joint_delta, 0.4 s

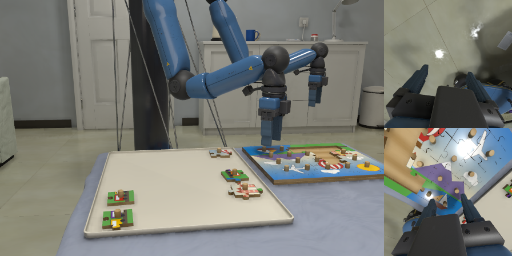R joints 1 12 101 0 -112 1, 501 -225 59, 1 0 -100, -3 -100 0, 62. L joints 28 17 96 0 -113 -28, 473 428 72, 0 0 -100, 0 -100 0, 94. Torso joints 327. Base. Camera 811 -1152 322, -51 82 -24, 85 53 0

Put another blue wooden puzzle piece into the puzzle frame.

R551406616498478901500 B500500500
